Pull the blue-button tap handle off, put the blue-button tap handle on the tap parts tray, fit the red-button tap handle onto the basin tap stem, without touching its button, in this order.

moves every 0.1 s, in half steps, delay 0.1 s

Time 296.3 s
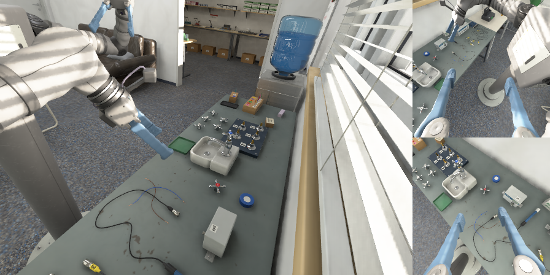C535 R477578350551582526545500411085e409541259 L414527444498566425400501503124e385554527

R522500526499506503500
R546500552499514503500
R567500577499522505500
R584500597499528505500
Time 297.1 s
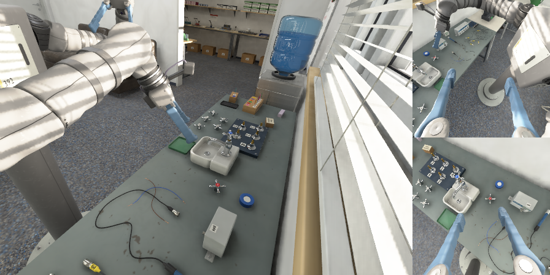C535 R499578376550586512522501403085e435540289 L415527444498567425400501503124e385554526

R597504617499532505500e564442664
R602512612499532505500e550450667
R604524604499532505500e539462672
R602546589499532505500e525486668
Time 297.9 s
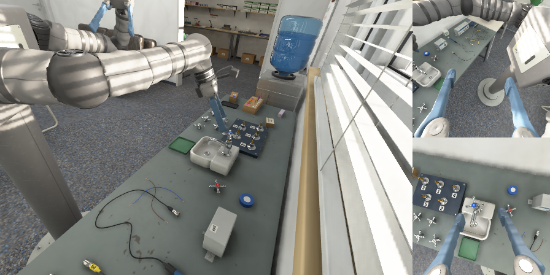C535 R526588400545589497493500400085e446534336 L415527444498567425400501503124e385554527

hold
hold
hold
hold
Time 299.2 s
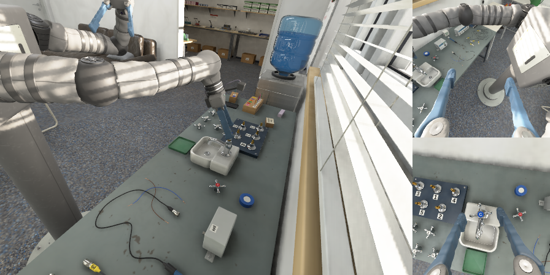C535 R534600405545589495489500401077e444541351 L415527444498566425400501503124e385554527

R513524499
hold
hold
R500502500499500498463
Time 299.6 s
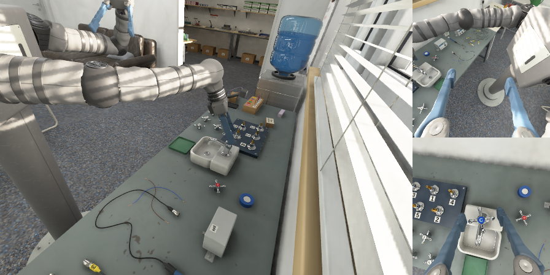C535 R536604404545589495489500401077e443542354 L414527444498566425400501503124e385554527

hold
hold
hold
hold
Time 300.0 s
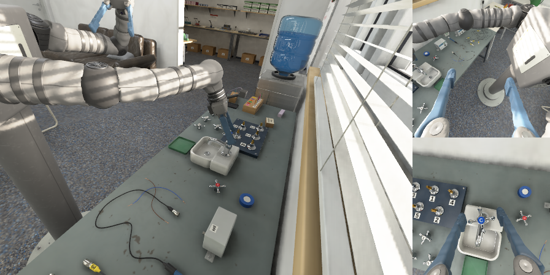C535 R536604405546589495489500401061e443543353 L414527444498566425400501503124e385554527

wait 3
R500498500
R500492500
R500488500
R500482500
R500478500
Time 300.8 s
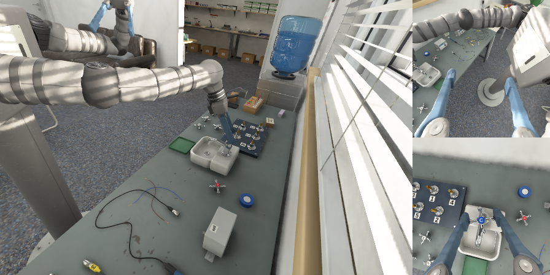C535 R536604405546589495489500401060e443542353 L415527444498566425400501503124e385554527

R502478499
R502480499
R500484500
R498488501
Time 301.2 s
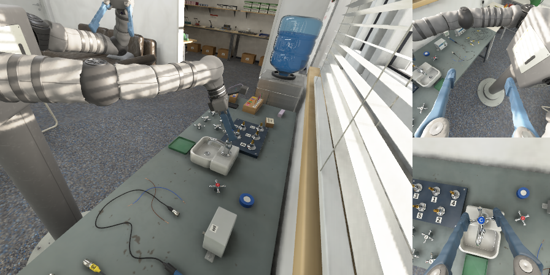C535 R536600404546589495489500401060e443540353 L415527444498566425400501503124e385554527

hold
R500496500
hold
R500498500
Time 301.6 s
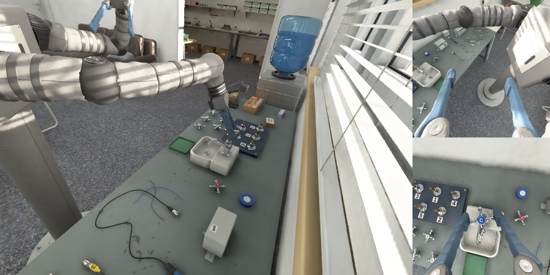C535 R536599404546589495489500401060e443540353 L414527444498566425400501503124e385554527

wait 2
R497486502
R489476504500496500500
R460480519500492500500
R427496530501486502500
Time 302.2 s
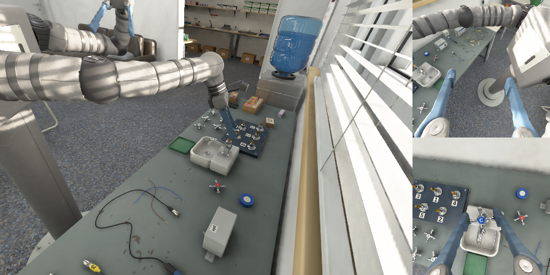C535 R535597405546589495490500400060e444538351 L415527444498566425400501503124e385554527

R397520546501482502500
R381538550499480503500e508504438
R371552553499478503500e505508453
R368558555499478503500
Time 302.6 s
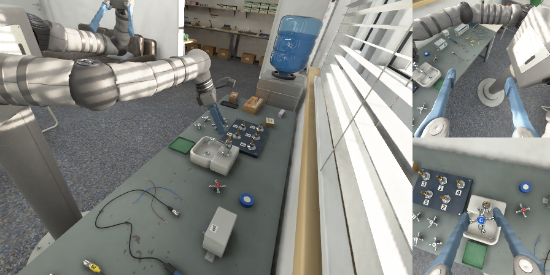C535 R518600413547588500501500400060e445539341 L415527444498566425400501503124e385554527

R368562555499476503500
R372566555499476503500e499518491
R380578553499476503500e498520501
R391592547499478503500e497530506
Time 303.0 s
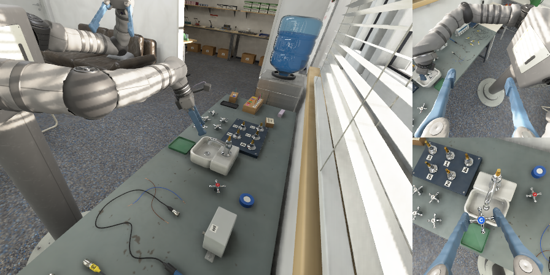C535 R501609420546589505512499401060e445542338 L415527444498566425400501503124e385554527

R409606539499478503500
R432612530501480502500e493552508
R457598518501484502500e494538510
R476574511500488500500e495526507
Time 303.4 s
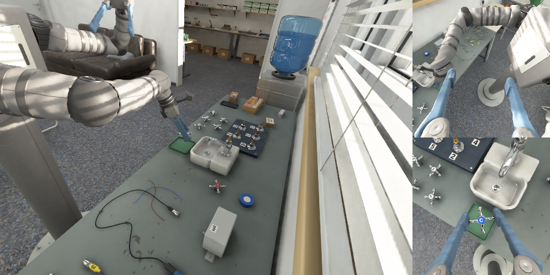C535 R487625426545589509523499403060e444549340 L415527444498566425400501503124e385554527

R489544504e498514504
Re498508501
hold
hold
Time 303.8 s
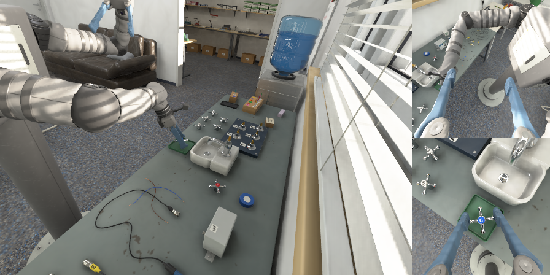C535 R485632427544589511527499404060e444551340 L414527444498566425400501503124e385554527

hold
R500502500
R501504502
R502506503
R502510503
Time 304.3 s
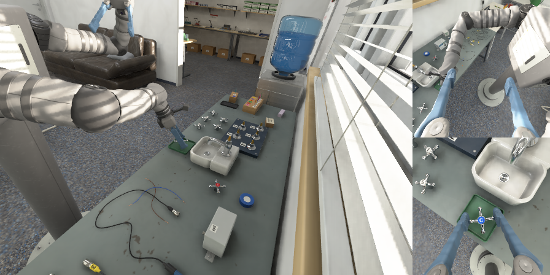C535 R485633427544589511527499404060e444551341 L415527444498566425400501503124e385554527

R502512503
R502512503
R501512502
R501512502
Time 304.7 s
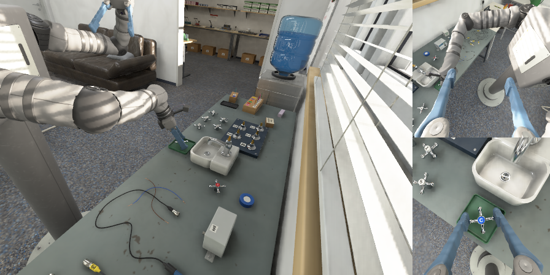C535 R486635428544589511527499404060e444552342 L415527444498566425400501503124e385554527

R500512500
R500512500
R500500500
hold
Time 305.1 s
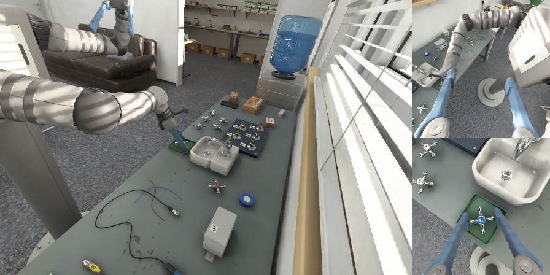C535 R486636428544589511527499404060e444553342 L414527444498566425400501503124e385554527

hold
hold
hold
hold
R500500500500500500510
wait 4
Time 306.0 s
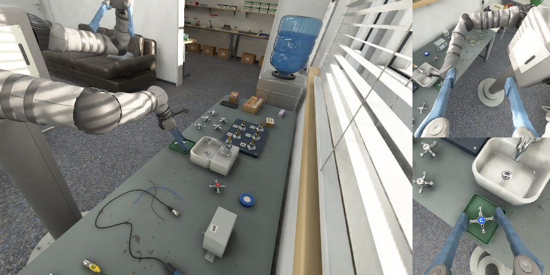C535 R486636428544589511527499404070e444553342 L414527444498566425400501503124e385554527

hold
R500486500
R502468499
R503434494500502500500
R508410482500504500515
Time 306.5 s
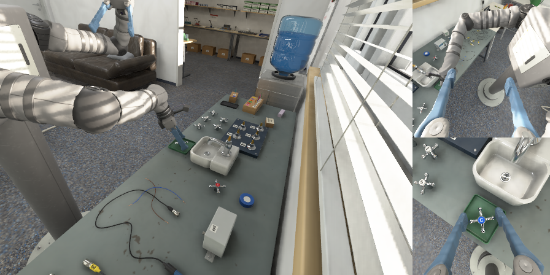C535 R486630427544589511527499404070e444550341 L415527444498566425400501503124e385554527

R523410452501506502500
R539426420501508502500
R553456388500508500500
R562478374500510500500
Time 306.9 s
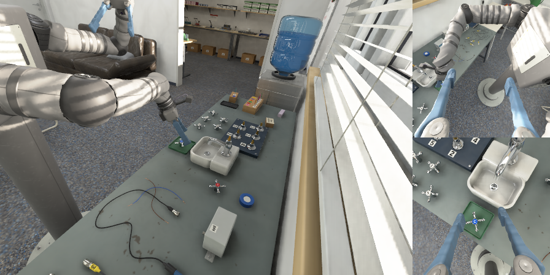C535 R491619418545589510523499403085e445542331 L415527444498566425400501503124e385554527

R562492367500510500500
R565500365500510500500
R564502364500510500500
R564502364500510500500
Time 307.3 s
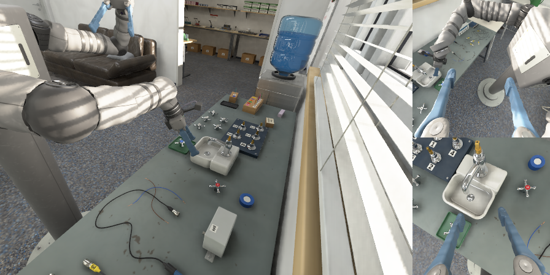C535 R502619394545589508518500402085e444542315 L414527444499566425400501503124e385554527

R564502364500510500500
R565504365500510500500
R568512373500508500500
R566520386502508499500
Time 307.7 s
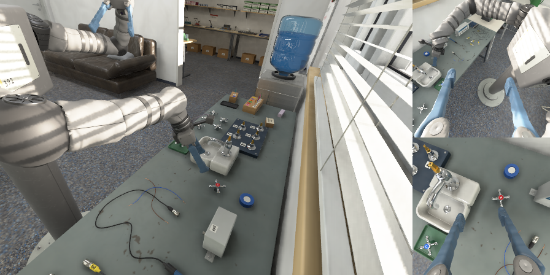C535 R511619376545589506513500401085e440542302 L414527444499566425400501503124e385554527

R555528415
R541530446499506498500
R523524473499504498500
R513514490
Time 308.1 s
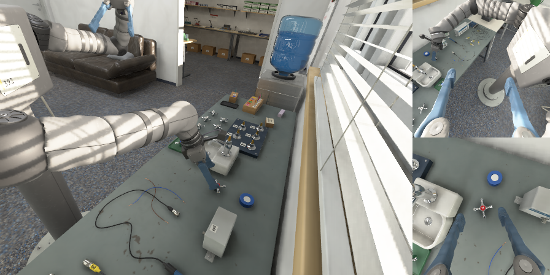C535 R518624365546589505510500401085e439545298 L415527444498566425400501503124e385554527

hold
hold
hold
hold
R507514500500500500492
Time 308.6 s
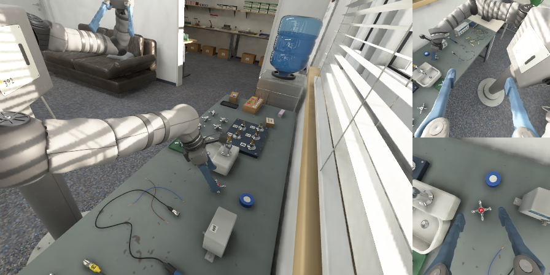C535 R519624365546589504510500400085e439546298 L414527444498566425400501503124e385554527

R515528503
R527552503
R534566503
R534562503
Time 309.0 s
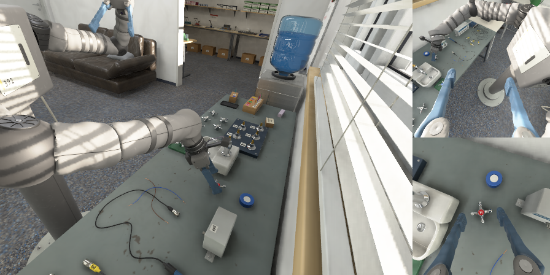C535 R523632365546589504510500400077e439550302 L414527444498566425400501503124e385554527

R526550501
R517530502
hold
hold
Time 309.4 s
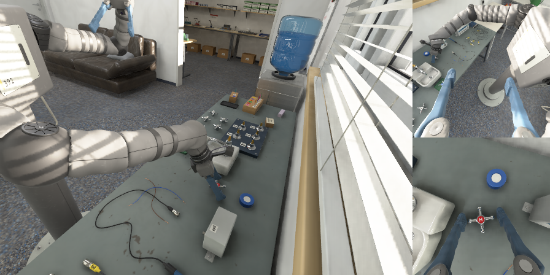C535 R526637366546589504510500400077e440554306 L415527444498566425400501503124e385554527

R500502500500500500463
hold
hold
R500500500
hold
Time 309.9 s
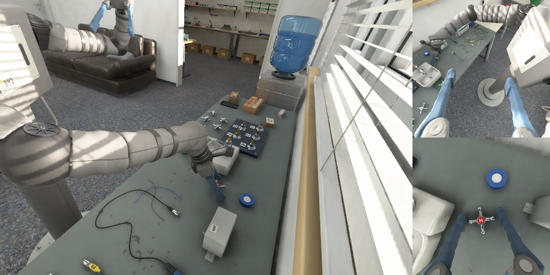C535 R526637365546589504510500400061e440554306 L414527444498566425400501503124e385554527

hold
hold
hold
R500484500e503484498
R501464502
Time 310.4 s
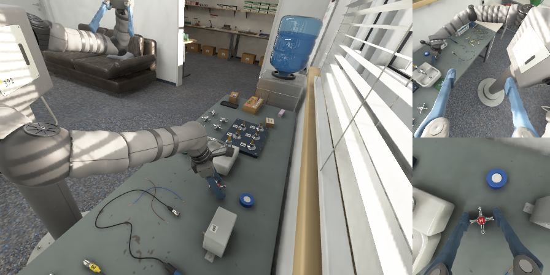C535 R526636366546589504510500400060e440554306 L415527444498566425400501503124e385554527

R502426503500504500500
R503396510500508500500
R506372527500510500500
R512364544500512500500
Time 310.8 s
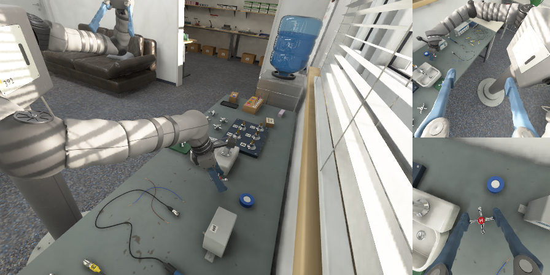C535 R526621368547588503506500400060e441546305 L414527444498566425400501503124e385554527

R517368569500514500500
R523380588498514501500
R528396609498514501500
R531410621498514501500
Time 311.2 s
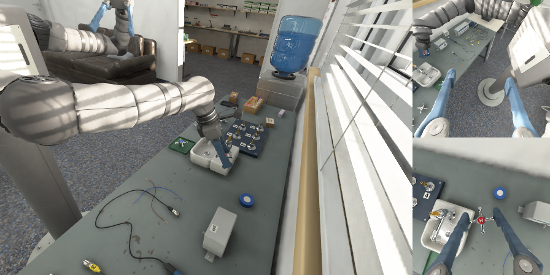C535 R530604379546589500500500400060e444536317 L414527444498566425400501503124e385554527

R534422631500516500500
R534436631499514498500
R526472610501512497500
R519506581501508497500
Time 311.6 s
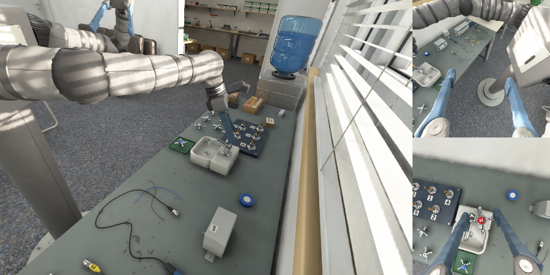C535 R535594400545589496491500400060e445531343 L414527444498567425400501503124e385554526

R511530547501506497500
R507536524
R503526510
hold
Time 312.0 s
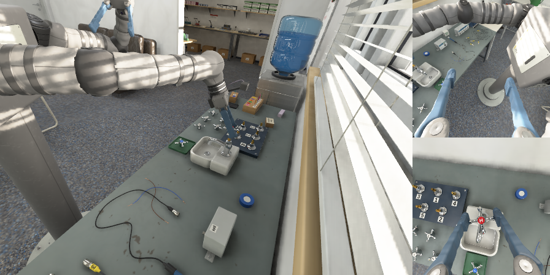C535 R536598405546589495489500401060e444535352 L415527444498566425400501503124e385554527

hold
hold
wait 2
R499504498
R499508498
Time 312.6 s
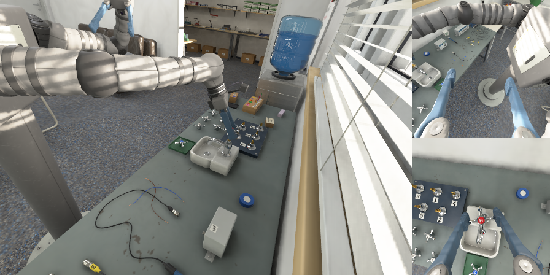C535 R536599404546589495489500401060e444535352 L414527444498566425400501503124e385554527

R499512498
R500514500
R500512500
R500512500
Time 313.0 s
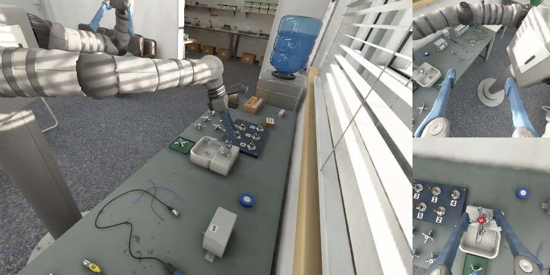C535 R536601404546589495489500401060e444537352 L415527444498566425400501503124e385554527

R500510500
R500508500
R500510500
R500510500
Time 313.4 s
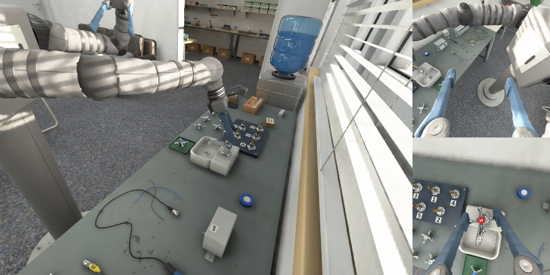C535 R536602405546589495489500401060e443537352 L415527444498566425400501503124e385554527

R500510500
R500512500
R499514498
R499516498
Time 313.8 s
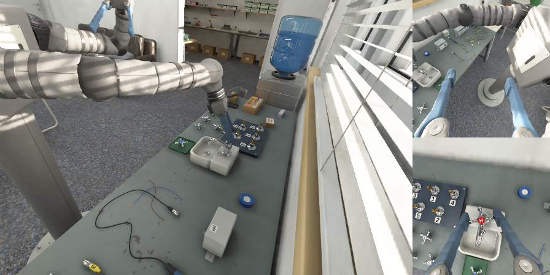C535 R536604405547588495489500401060e443538353 L414527444498566425400501503124e385554527

hold
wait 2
R500502500
R500498500
R500496500
